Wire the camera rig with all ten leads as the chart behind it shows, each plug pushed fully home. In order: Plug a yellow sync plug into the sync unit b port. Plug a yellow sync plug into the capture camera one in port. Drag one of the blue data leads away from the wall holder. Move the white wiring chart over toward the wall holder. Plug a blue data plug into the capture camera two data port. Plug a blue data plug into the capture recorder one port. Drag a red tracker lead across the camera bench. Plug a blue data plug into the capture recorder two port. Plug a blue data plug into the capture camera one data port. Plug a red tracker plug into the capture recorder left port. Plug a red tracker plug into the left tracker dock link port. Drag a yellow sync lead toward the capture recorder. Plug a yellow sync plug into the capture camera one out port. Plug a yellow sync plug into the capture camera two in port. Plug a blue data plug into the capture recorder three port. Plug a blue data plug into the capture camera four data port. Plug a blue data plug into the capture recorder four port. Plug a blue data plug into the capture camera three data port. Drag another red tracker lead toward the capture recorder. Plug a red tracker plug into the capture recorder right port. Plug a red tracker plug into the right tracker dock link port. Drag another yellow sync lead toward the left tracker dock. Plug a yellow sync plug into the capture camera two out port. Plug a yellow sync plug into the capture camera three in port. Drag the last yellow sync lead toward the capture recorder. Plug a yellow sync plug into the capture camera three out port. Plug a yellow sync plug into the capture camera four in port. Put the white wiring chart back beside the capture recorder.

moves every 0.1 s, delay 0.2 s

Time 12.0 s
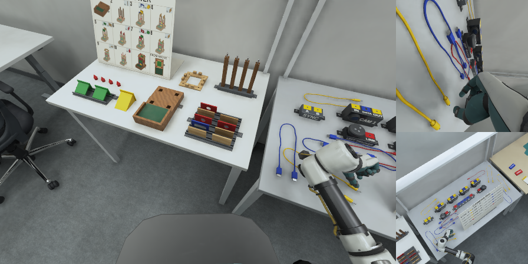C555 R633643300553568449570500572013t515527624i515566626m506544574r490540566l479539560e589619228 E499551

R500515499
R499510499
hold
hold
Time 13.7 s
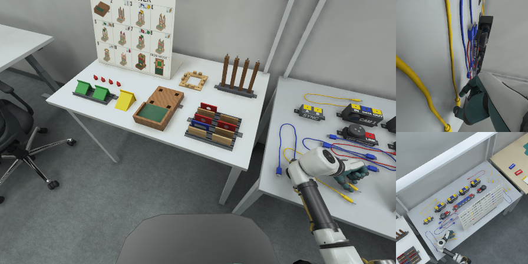C555 R634650299558559443570500571013t515527624i515566626m506544574r490540566l479539560e582623230 E499551

R499502500
R499498500
hold
hold
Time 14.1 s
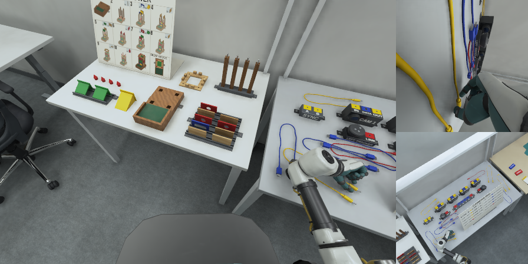C555 R634651299558558443570500571013t514527624i515566626m506544574r490540566l479539560e582623230 E499551

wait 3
R499499500
R499500500
hold
hold
Rt501505500i501494500
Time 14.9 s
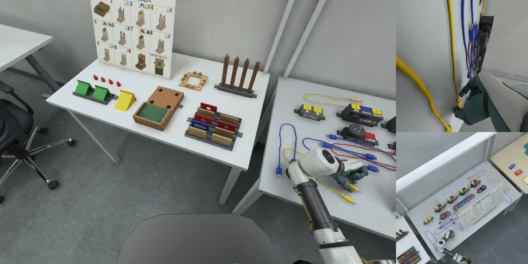C555 R634651299558559443570500571013t515527624i515566626m506544574r490540566l479539560e582623230 E499551

hold
Ri501493500
Rt500504500i501492499
Rt500504500i501492499
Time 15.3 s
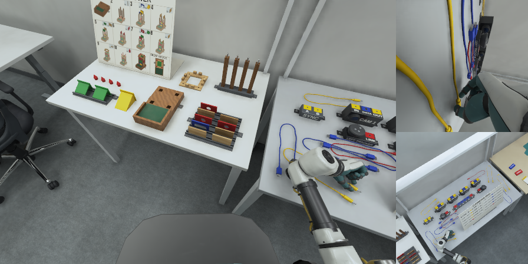C555 R634650299558559443570500571007t515531624i515563626m506544574r490540566l479539560e582623230 E499551

Rt500504500i501492499
Rt500504500i501493499
Rt500503499i501494498
Rt501509497i502489496m500500498r500500498l500500498
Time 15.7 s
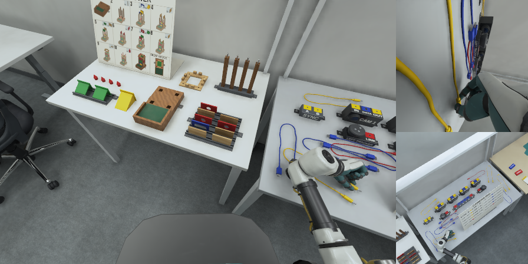C555 R634650299558558443570499571002t515534625i516558627m506544574r490540566l479539560e582623230 E499551

Rt502515494i503483493m500500497r500500497
Rt502516494i503481493m500500497r500500497l501500497
Rt502516494m500500497r500500497
Rm500500497r500500497l501501498
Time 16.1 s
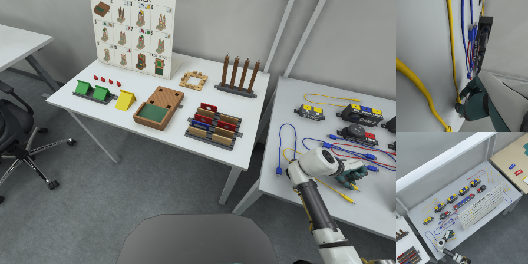C555 R634650299558559443570499571000t515536624i516557626m506544572r490540564l479539558e582623230 E499551

Rm500500497r500500497l500500498
Rm500500497r500500497l500500498
hold
R499499499m500500497r500501497l500501498
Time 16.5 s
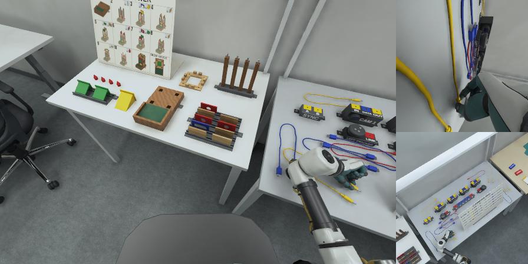C555 R634650299558559443570500571000t515536624i516557626m506544568r490540560l479540555e582623230 E499551

R499497499
R499494499m500500497l500501498
R499490499t502513496i503484494m500501498r499501499l500501498
R499487500t501508497i502490496m500501498
R499484500t501507498i502492497r499502499
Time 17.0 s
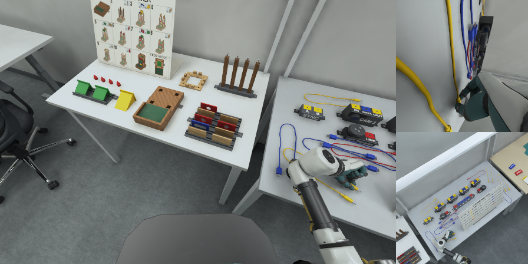C555 R634649299558559443570500571000t515536624i516556626m506544564r490541557l478541552e583622230 E499551

R499485500i501492497
Rr500501500
Rm500500501
hold
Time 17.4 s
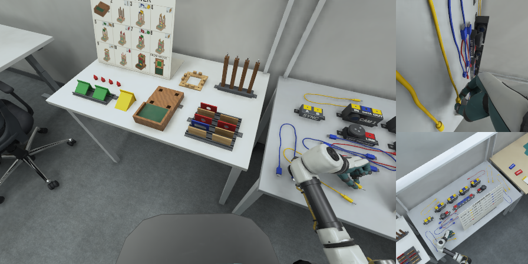C555 R634645299558559443570500571002t515534624i516556626m506545563r490543556l478542551e585621230 E499551

hold
R500490509504501504500
R501482520509501508500
R502478537515502514500t501509497
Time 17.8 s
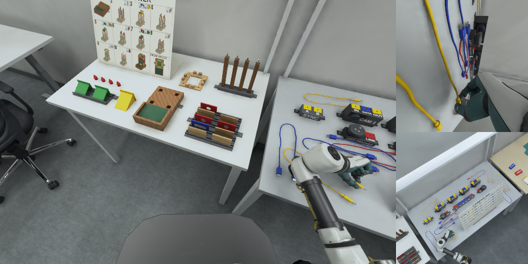C555 R634644300557560444570500571002t515534624i516556626m506545564r490543556l478542551e585621231 E499551

R502482547520502519500l500500501
R503483557524503522500
R504483561526503524500t501511497i502489496m500500499
R504484563527503525500t501512497i502487496l501500500
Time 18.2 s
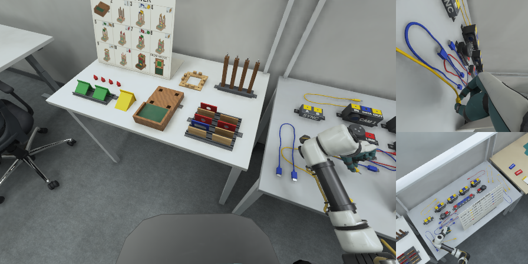C555 R635638317539583460572499569001t515535624i516557626m506545564r490543556l478542551e593615241 E499551

R505485563528502526500t501514496i502486495
R505486562528502526500t501516495i503484494r500500499l500500499
R505486562528503526500t501517494i503483493
R504487561528503525500t502517494
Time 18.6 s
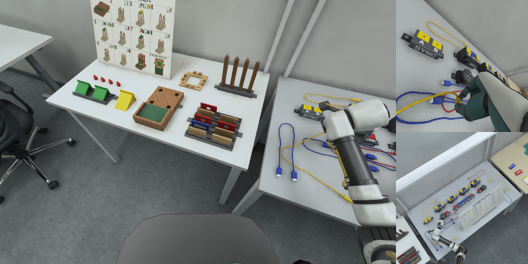C555 R636634342507599492575500566000t515535624i516556626m506545563r490543556l478542551e600607253 E499551

R504488562528503525500
R504490557527503523500
R504493552524503521500
R503501540519503516500
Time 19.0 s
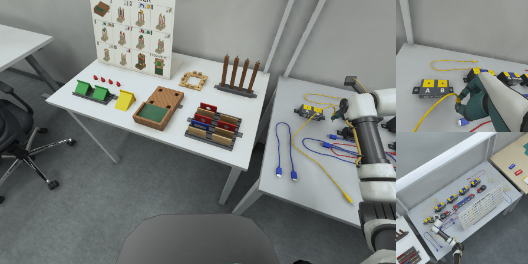C555 R636629367475593527577502563000t515535624i516556626m506545563r490543556l478542551e600602264 E499551

R501507529514502511500
R500508514508501506500
hold
R499499499t502512496i502488496
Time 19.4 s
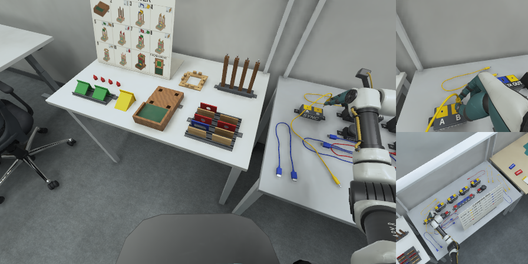C555 R637631380461580545579503562000t515535624i516556626m506545563r490543556l478542551e596600272 E499551

Rt501508498i501493498
hold
Ri501492497l501500501
Rm500500501r500500501
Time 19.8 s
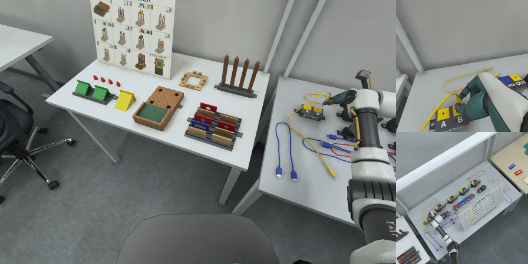C555 R637631381461580546579503562001t515535624i516557626m506545563r490543556l478542551e596600272 E499551

hold
R499498498
hold
hold
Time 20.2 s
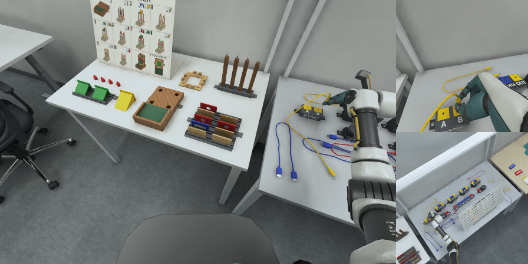C555 R637631381461580546579503562001t515535624i516557626m507545564r490543557l478542552e596600272 E499551

hold
R497504499
R497510500
R497512500499499500500
R498508500
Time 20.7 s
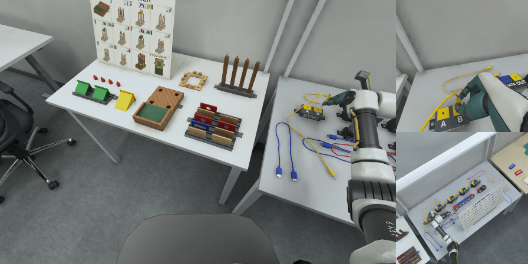C555 R637633381461580546579503562001t515535624i516557626m507545564r490543557l478542552e596600272 E499551

R498504499
R499503499
R499502499
R499502499
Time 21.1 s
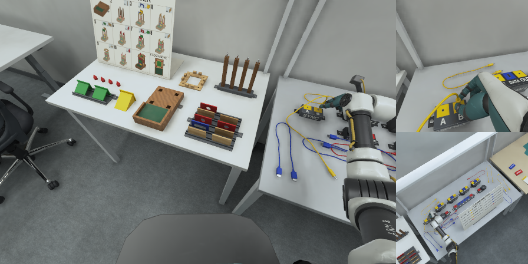C555 R637636381461580545578504562001t515535624i516557626m507545564r490543557l478542552e595601273 E499551

R499502499
R499501498
R499501498
hold
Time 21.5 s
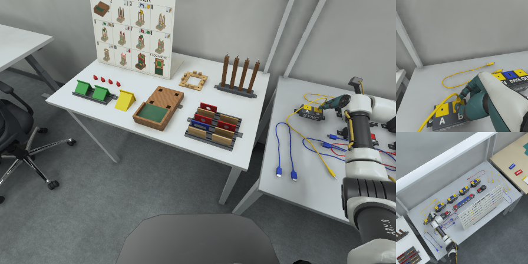C555 R637638381461580545578503562001t515535624i516557626m507545564r490543557l478542552e594601274 E499551

R499500499t501509497i501491497
Rt502511496i502490496r500500499
Rt502513496i502488496m500500499
Rt501514495i502486495l500500499
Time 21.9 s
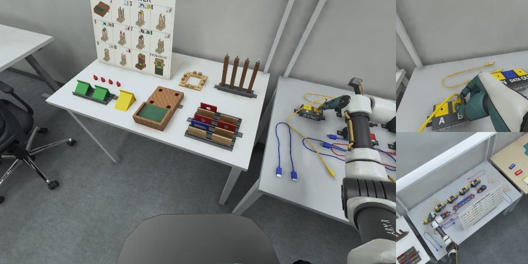C555 R637638381461580545578503562001t515535624i516556626m507545564r490543557l478542552e594601274 E499551

Rt501516495i502485495
Rt502517494i503483494
R498501498
R498505498i503483493r500501500
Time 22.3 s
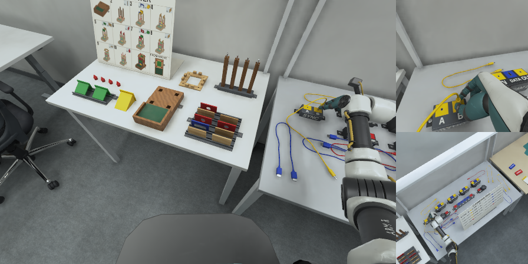C555 R637638381461580545578503562000t516536624i516556626m507545563r490543556l478542551e594601274 E499551

R498507498500502500500
R498506498500506500500
R496505497500510500500
R495505497499514500500
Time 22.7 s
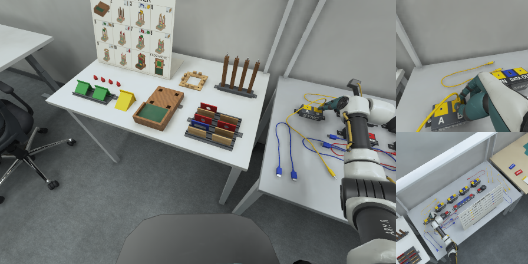C555 R637640381462580546580503560000t516535624i516556626m507545563r490543556l478542551e594602274 E499551

R496505498499515500500
R496504498499515500500
R496504498500511500500
hold
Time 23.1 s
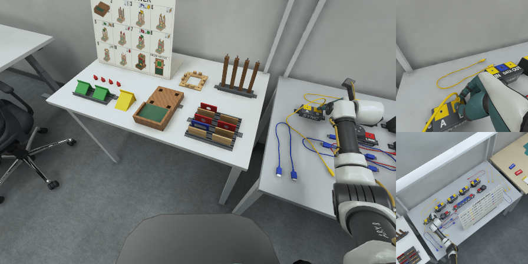C555 R637640381471580553589503545000t517535624i516556625m507545563r490543556l478542551e590606273 E499551

Rt500517494
hold
hold
R498506499t499518493i503483493
R499508499t499519493
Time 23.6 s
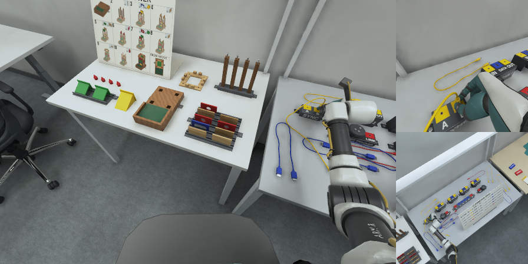C555 R637640381474580554592502540000t517535624i516556626m507545563r490543556l478542551e589607272 E499551

R499509499498496501500t499518493
R499509499498492501500
R500506500499488500500
R500506500499485500500
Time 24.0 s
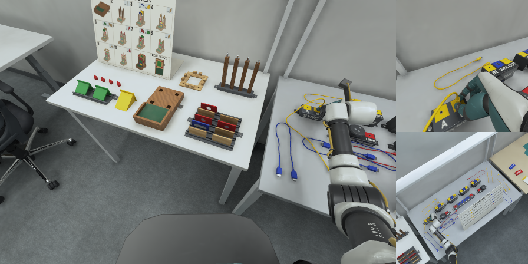C555 R637641381471580553590503544000t517536624i516556625m507545563r490543556l478542551e590606273 E499551

R500506500499485500500
R500506499499487500500
R498504500500492500500
Rt502508497i502488495
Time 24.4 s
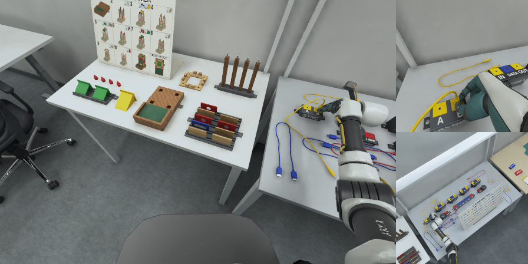C555 R638642381463580546580503560000t514542622i517552624m507545563r490543556l478542551e593602274 E499551

Rt502502500i501494498m500500501r500499501l501500501
Rt502500501i501496499m500499503r500499502l501499502
Rm500499504r500499503l501499503
R497500500t501499501i500497499m500499503r500499502l501499502
R499499499t501494501i499503500m500500505r500499504l501498502
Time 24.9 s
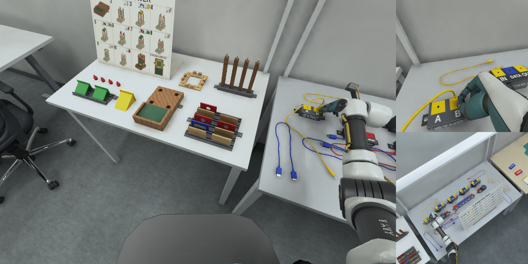C555 R638642381462580545578502562000t514542622i517553625m507544565r490542558l479541552e593602274 E499551

R498496500496500498500t501489502i499510501m500500506r500500504l501498503
R496492502491500492500t501488502i499512501r500500504l500499505
R494487504487500488500t500489501i499510500r499500503
R494484503485499485500t500495500m500500502l500500503
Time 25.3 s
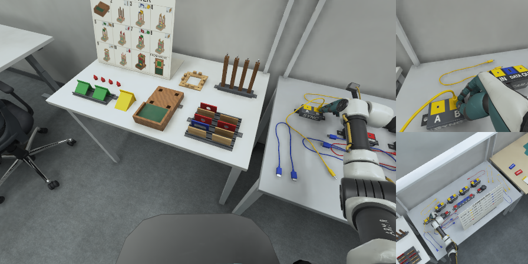C555 R638642380463582543578503562002t515535624i516559625m507544571r490542562l479539556e592601276 E499551

R494484503484499485500i499501500r500500502
R494485503484500485500r500499501
R495488503487500488500
R496492501t500501500r500499501
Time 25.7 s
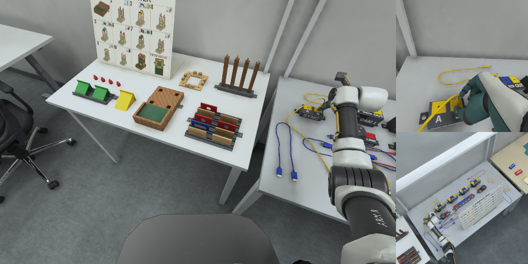C555 R637638381479595525578501562012t515528624i515566625m507544574r490541565l479538559e586598285 E499551

hold
hold
hold
R500498500t500504500i501494500
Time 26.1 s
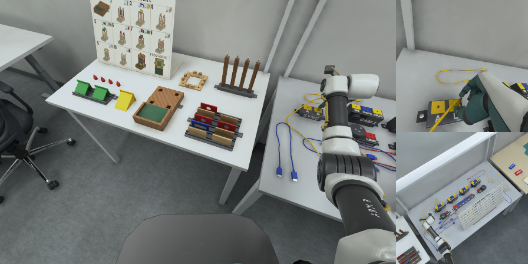C555 R636636381487598516578500562011t515528624i515565626m507544574r490540566l479538560e584597287 E499551

R500498501
R500498501t500504500i501494500
Rt500503500i501494500
Rt500503500i501495500
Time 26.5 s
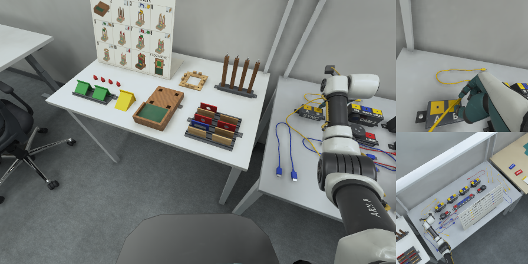C555 R636636382487598516578500562005t515532624i516560626m507544574r490540566l479538560e584596288 E499551

Rt500504500i501494500
Rt500499500i500495500
Rt500504499i500495498r500500499l500501499
R499502498t501511496i502490495m500500497r500500497l500501498
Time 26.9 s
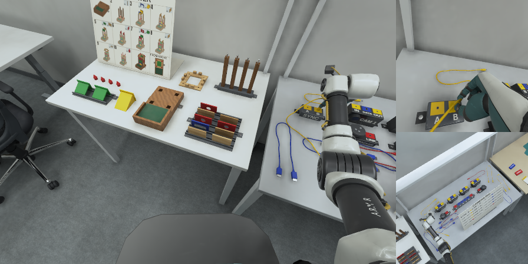C555 R637636382487598516578500562000t515535624i517554626m507544574r490540566l479538560e584596288 E499551

R498505497t502521493i504482491l501500497
R498508496t502521493i504481491m500500497r500500497l501500497
R498511497m500500497r500500497
R498514497i504481492m500500497r500500497l501500498
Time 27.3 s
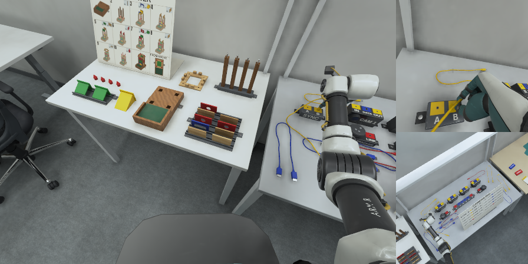C555 R637636382487598517578500562000t515536624i517552625m507544571r490540564l479539558e584597288 E499551

R498517497m500500497r500500497l500500498
R498517497
Rm500500497r500501497l500501498
hold
